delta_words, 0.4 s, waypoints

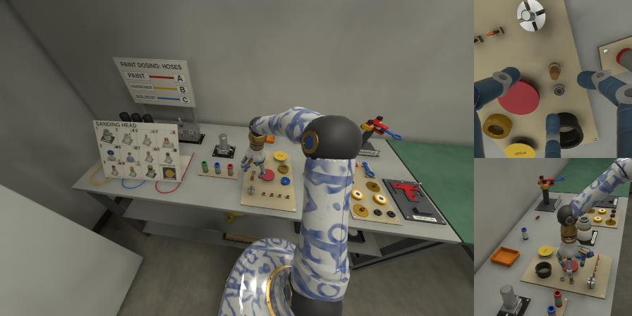R 83 605 488, 0 100 -1, -54 1 84, 68, tips 0 -49 147, 34 19 147, -34 19 147. Base. Head 9 47. Camera 1563, 0 73 68, 100 0 0

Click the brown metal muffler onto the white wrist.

R left 2 down 27 away 3 tipaway 1 cw 11 close 36t500520499i485491499m515491499 B500500500 E499499
